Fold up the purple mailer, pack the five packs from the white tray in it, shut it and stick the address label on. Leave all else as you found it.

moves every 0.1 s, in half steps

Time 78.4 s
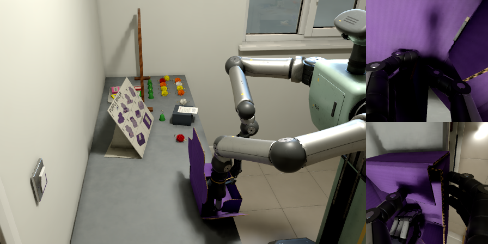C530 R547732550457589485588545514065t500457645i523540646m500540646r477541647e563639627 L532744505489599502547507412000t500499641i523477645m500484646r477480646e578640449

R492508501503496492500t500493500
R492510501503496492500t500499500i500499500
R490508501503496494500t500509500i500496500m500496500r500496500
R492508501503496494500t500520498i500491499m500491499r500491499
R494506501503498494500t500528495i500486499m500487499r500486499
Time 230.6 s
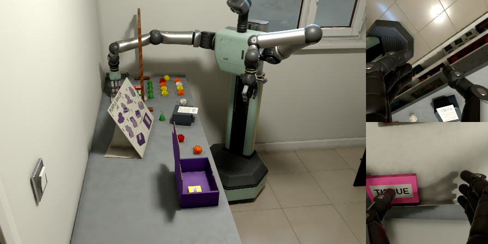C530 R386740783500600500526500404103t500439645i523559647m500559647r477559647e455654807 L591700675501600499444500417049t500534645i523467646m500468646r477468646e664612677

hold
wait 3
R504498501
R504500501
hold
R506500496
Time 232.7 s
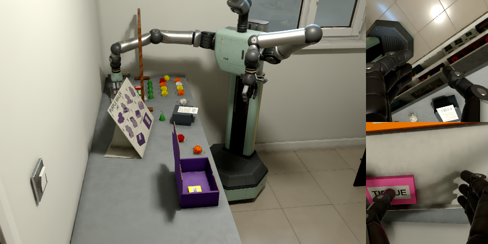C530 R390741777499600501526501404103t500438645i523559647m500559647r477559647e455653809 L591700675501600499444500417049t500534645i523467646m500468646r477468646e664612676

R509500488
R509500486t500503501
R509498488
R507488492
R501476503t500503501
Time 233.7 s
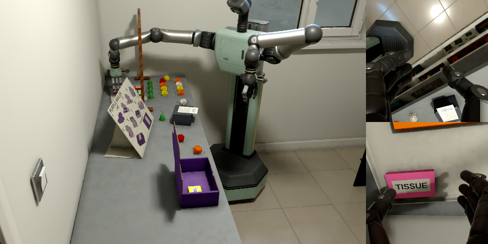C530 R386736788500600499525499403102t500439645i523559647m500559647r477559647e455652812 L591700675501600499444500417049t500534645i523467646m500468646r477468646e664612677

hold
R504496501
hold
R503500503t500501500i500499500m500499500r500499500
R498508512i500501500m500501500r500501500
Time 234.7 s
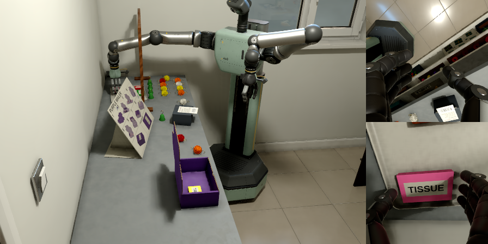C530 R384741793501600499525499403100t500442645i523559647m500559647r477559647e455656810 L591700675501600499444500417049t500534645i523467646m500468646r477468646e664612677

R504508501t500499500i500501500m500499500r500499500
R504508501t500505500i500497500m500497500r500497500
Rt500499500i500499500m500499500r500499500
Rt500501500i500499500
Rt500506500i500497500m500496500r500496500
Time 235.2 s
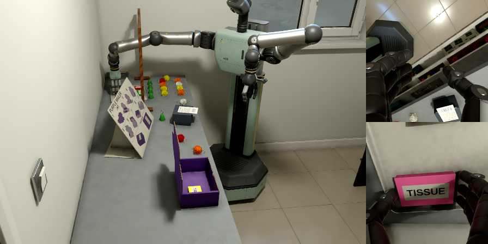C530 R384743793501600499525499403096t500443645i523557647m500557647r477557647e455657810 L591700675501600499444500417049t500534645i523467646m500468646r477468646e664612677

Rt500499500i500499500m500499500r500499500
Rt500499500r500499500
Rt500501500i500497500m500497500r500497500
R504498501i500496500m500495500r500495500
Rt500503500
Rt500503500i500496500m500495500r500495500
Rt500498500i500496500m500495500r500495500
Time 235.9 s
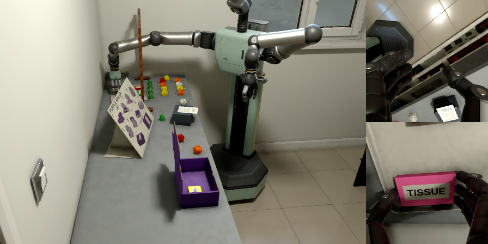C530 R384743793501600499525499403088t500445645i523552647m500551647r477551647e455657810 L591700675501600499444500417049t500534645i523467646m500468646r477468646e664612677

Ri500496500m500501500r500501500
Ri500495500m500501500r500501500
hold
Rt500505500i500499500m500498500r500498500
Rt500511500i500498500m500495500r500495500
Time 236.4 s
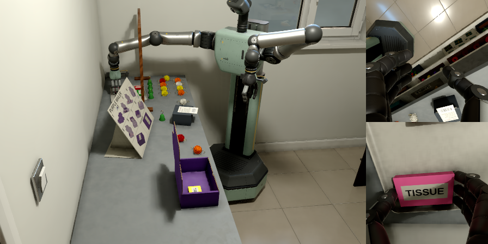C530 R384743793501600499525499403090t500443645i523549647m500551647r477551647e455657810 L591700675501600499444500417049t500534645i523467646m500468646r477468646e664612677

Rt500516500i500495500m500492500r500492500
Rt500516500i500492500
Ri500491500m500491500r500491500
Rt500515500
R504494499i500491500
R504488499
R504476499
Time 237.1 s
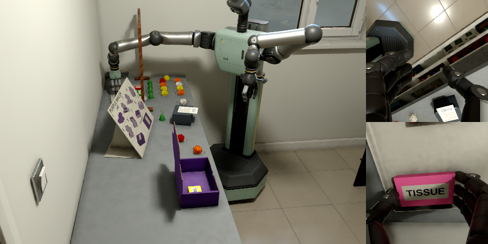C530 R384742793501600499525499403085t500446645i523549647m500549647r477549646e455656810 L591700675501600499444500417049t500534645i523467646m500468646r477468646e664612677

R504468501
R504460501
R504460499
R504468499
R506480500
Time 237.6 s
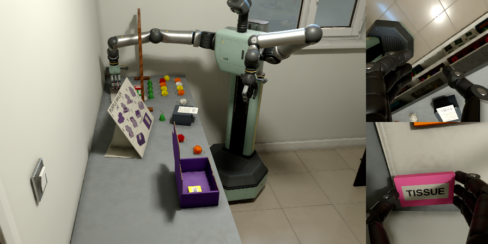C530 R384733793501600499525499403085t500446645i523549647m500549647r477549646e455652810 L591700675501600499444500417049t500534645i523467646m500468646r477468646e664612677

hold
R504496501
hold
hold
R525502494499498504500
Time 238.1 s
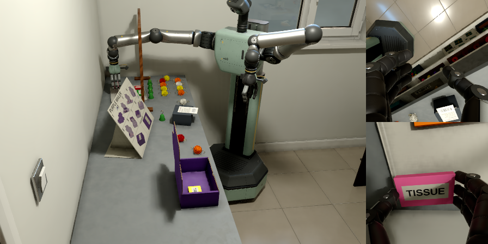C530 R385733792501600499525499403085t500446645i523549647m500549647r477549646e455652809 L591700675501600500444500417049t500534645i523467646m500468646r477468646e664612677

R543504488497496508500
R548498485495496513500
R555500477495494513500
R563502472497494514500
R567498469501492515500
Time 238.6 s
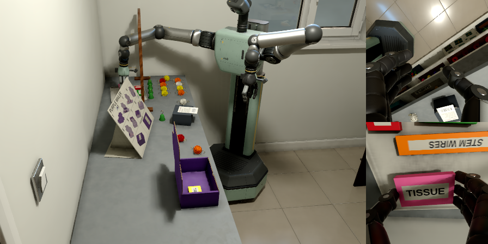C530 R399735787489599497530500405085t500446645i523549647m500549647r477549646e459653838 L591700675501600499444500417049t500534645i523467646m500468646r477468646e664612677

R568494471503492514500
R568490471505492510500
R565488472506492506500
R564486470508492503500e499484491
R563482467506490500500e496470482
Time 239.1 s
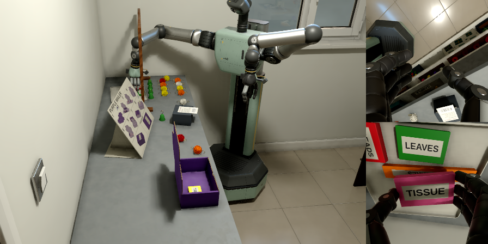C530 R417733779481598501537508407085t500446645i523549647m500549647r477549646e461654843 L591700675501600499444500417049t500534645i523467646m500468646r477468646e664612676

R563476465505490498500e497458480
R560472469504490495500e497456478
R558466470502490494500e499452474
R555464471503490492500e499458478
R556466469501488492500e500462477
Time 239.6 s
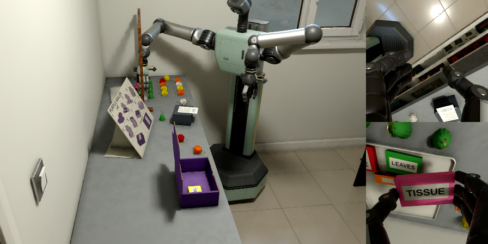C530 R432724771485599503546509412085t500446645i523549647m500549647r477549646e460643838 L591700675501600499444500417049t500534645i523467646m500468646r477468646e664612676

R556472467501486492500e500466477
R559478466500486494500e499474474
R559480466498486493500e499480474
R560482464499486491500e499480474
R558486463498484493500e499480474
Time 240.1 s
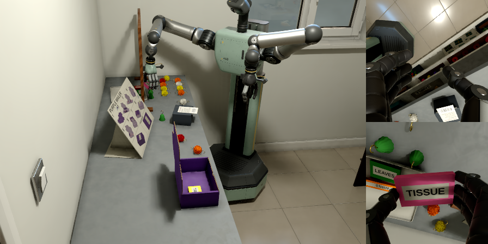C530 R447719761491600501558506418085t500446645i523549647m500549647r477549646e460636832 L591700675501600499444500417049t500534645i523467646m500468646r477468646e664612676

R558490462498484493500e498480470
R561490460498482493500e500478466
R567492456498480493500
R577492445499476496500
R592494433499468496500
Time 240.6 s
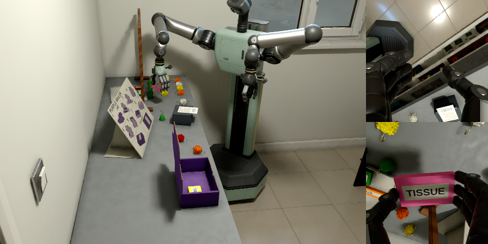C530 R466718748496600499573502432085t500446645i523549647m500549647r477549646e460630822 L591700675501600499444500417049t500534645i523467646m500468646r477468646e664612677

R603498420499464496500e510464402
R605500415501462498500e518460390
R608498413501460498500e527466382
R606498417499462497500e532478388
R607496422499462497500e537482392
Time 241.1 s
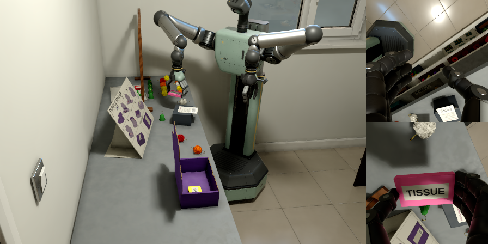C530 R494718726498600500592502462085t500446645i523549647m500549647r477549646e466620792 L591700675501600499444500417049t500534645i523467646m500468646r477468646e664612677

R604494429499464496500e542486400
R594494438499468496500e541492417
R557496465499482496500e525498454
hold
R499498504
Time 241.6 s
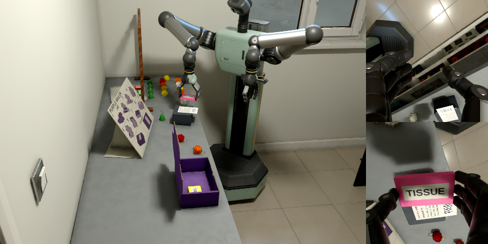C530 R510717715500600500598500480085t500446645i523549647m500549647r477549646e475618775 L592700675501600500444500417049t500534645i523467646m500468646r477468646e664612677

R496498505498500499500
hold
B503503501
B509508503
B515514504
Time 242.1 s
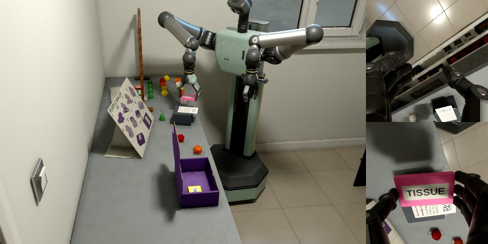C530 R510717712501600499598499480085t500446645i523549647m500549647r477549646e475618773 L592699672501600499444500417049t500534645i523467646m500468646r477468646e665612675

B520519506
B526525508
B531529509
B535533510
B538537512
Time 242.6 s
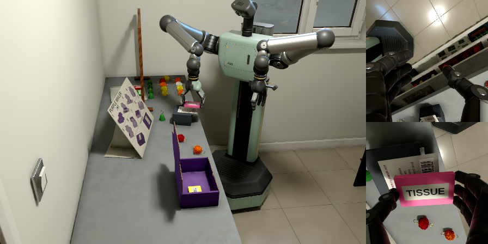C530 R516717690501600499599499483085t500446645i523549647m500549647r477549646e479618749 L599700653501600500447500415049t500534645i523467646m500468646r477468646e671612657

B542541513
B545543513
B548546514
B550547515
B552549516
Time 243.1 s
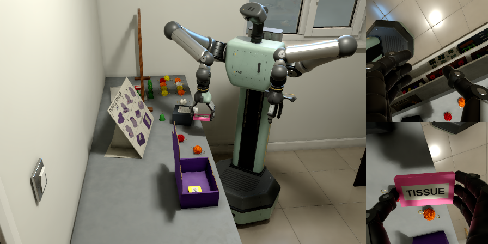C530 R529717648500600500599499489085t500446645i523549647m500549647r477549646e487618709 L614700615501600500451500413049t500534645i523467646m500468646r477468646e685612627

B552550516
B551550516
B550548515
B549547515
B546545514
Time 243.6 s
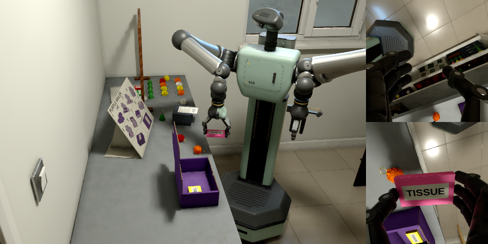C530 R545717606500600500600500495085t500446645i523549647m500549647r477549646e499618665 L632700579501600500457500410049t500534645i523467646m500468646r477468646e701612594

B544542513
B542539512
B537535511
B533532510
B527527508
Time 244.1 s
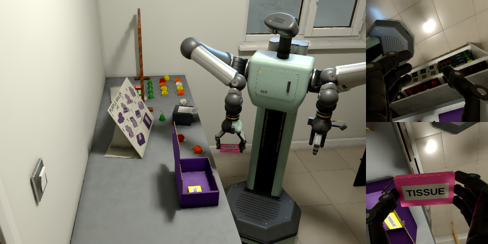C530 R558717576500600500600500499085t500446645i523549647m500549647r477549646e510618631 L646700552501600500461500408049t500534645i523467646m500468646r477468646e716612570

B522521507
R499498506 B517516506
B512511504
B506506501
hold
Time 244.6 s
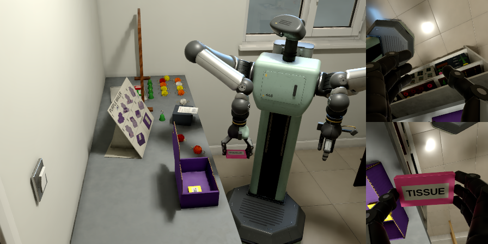C530 R563717566500600500600500500085t500446645i523549647m500549647r477549646e515618618 L651700544501600500462500408049t500534645i523467646m500468646r477468646e721612561

hold
hold
hold
hold
R445498487500514500500
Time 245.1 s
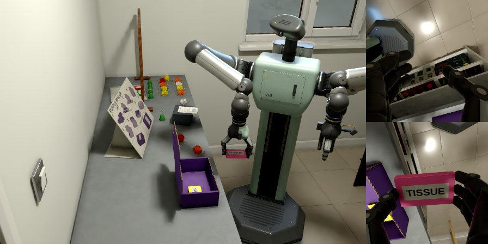C530 R562717566500600500600500499085t500446645i523549647m500549647r477549646e515618618 L651700544501600500462500408049t500534645i523467646m500468646r477468646e721612560

R389494474500528500500
R363494470500530500500
R365494471502528501500e479508522
R371496470502526501500e488506512
R380498470501524503500e492512502
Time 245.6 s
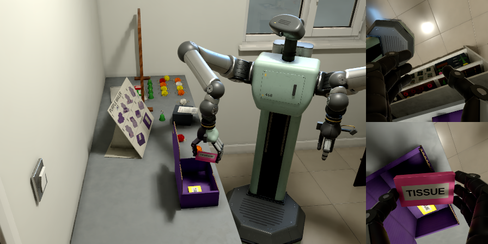C530 R526716557501600500596499473085t500446645i523549647m500549647r477549646e508621626 L650700544501600500462500408049t500534645i523467646m500468646r477468646e721612560

R402522480499516502500e493522493
R426540487499508502500
R461532495499504502500
R488510500
hold
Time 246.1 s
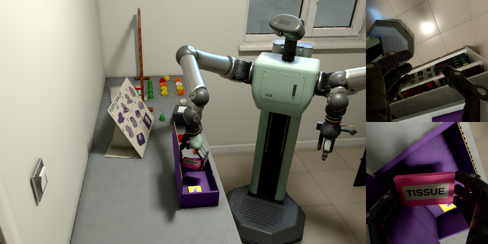C530 R513722554501600500594500467085t500446645i523549647m500549647r477549646e506626625 L650700544501600500462500408049t500534645i523467646m500468646r477468646e721612560

hold
R501524503
R496550502e488544488
R495562504
R498562503
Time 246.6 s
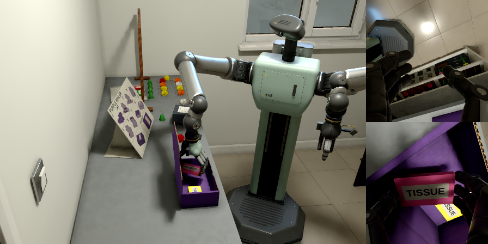C530 R512732554500600500594500467085t500446645i523549647m500549647r477549646e504632624 L650700544501600500462500408049t500534645i523467646m500468646r477468646e721612560

R501558503e494542487
R502550504499500502500e493546489
R501538503
R501524503
R501510503
